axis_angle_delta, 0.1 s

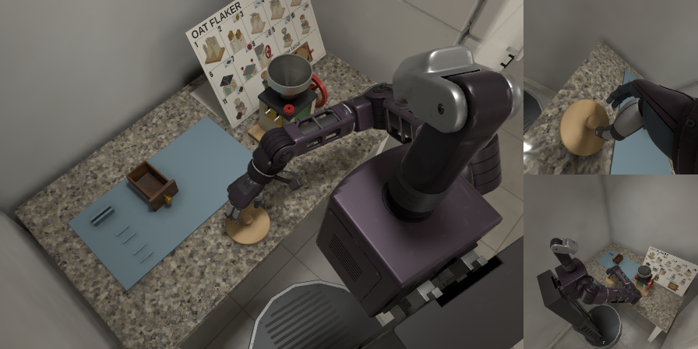R 322 97 86, 0 0 -100, -8 100 0, 44, tips 13 11 105, 20 68 105, 5 68 105, -8 34 56, -18 33 50. Base. Camera -59 289 1001, 42 -26 -87, -52 -85 0

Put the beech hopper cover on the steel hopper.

position: 0.0 0.0 -1.1; rotation: 0.14 -0.04 -0.99 0.1; gripper: 4.5; thumb: 0.0 0.0 0.0; index: 0.0 0.0 0.0; middle: 0.0 0.1 0.0; ring: 0.0 0.0 0.0; little: -0.1 0.0 0.0
